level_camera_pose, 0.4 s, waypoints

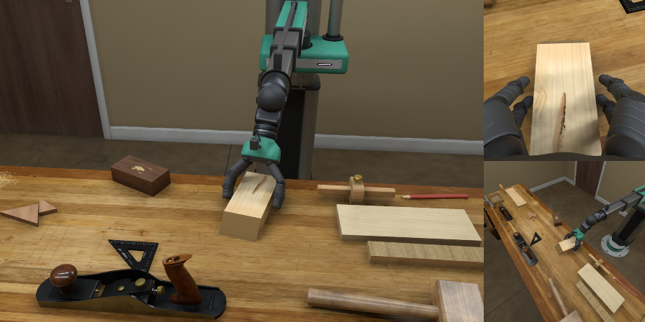R 27 658 889, -19 79 -58, -95 0 31, 108, tips 18 -62 146, 18 62 147, -18 62 147, -18 -62 147. Camera 685, 0 53 85, 100 0 0
R507665472481579442405500531108t500500500i500500500m500500500r500500500

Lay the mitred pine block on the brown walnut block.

R507665472481579441405500531079t500510500i500484500m500484500r500516500
